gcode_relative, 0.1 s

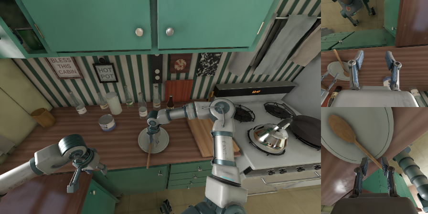R 456 -174 89, -4 7 -100, -93 -37 1, 37. L 393 136 177, 0 0 -100, 48 88 0, 59. Base. Camera 89 -39 750, 66 -34 -67, -45 -89 0

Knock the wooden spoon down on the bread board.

T1 G91 G1 X-6.3 Y8.7 Z-0.3 A-0.5 B-0.5 C6.4 S41.2
